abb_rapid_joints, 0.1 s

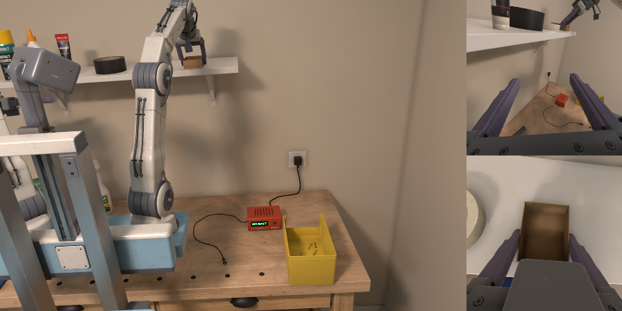R joints 17 13 49 10 80 -15, 767 -286 680, 63 0 -78, 0 -100 0, 70. L joints 46 5 110 77 107 77, 622 214 604, 43 -90 -7, -87 -43 25, 80. Torso joints 868. Camera -596 -457 894, 91 3 -41, 1 -100 -7
T_ROB_R: MoveAbsJ [16.8,13.0,49.1,10.5,80.3,-15.1], vmax, fine, tool0;
T_ROB_R: g_MoveTo 69.6;
T_ROB_L: MoveAbsJ [46.1,5.1,109.9,77.1,106.9,76.6], vmax, fine, tool0;
T_ROB_L: g_MoveTo 80.0;
Set_torso [868.4];

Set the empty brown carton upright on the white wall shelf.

T_ROB_R: MoveAbsJ [16.7,12.1,51.4,10.5,78.8,-15.4], vmax, fine, tool0;
T_ROB_R: g_MoveTo 68.4;
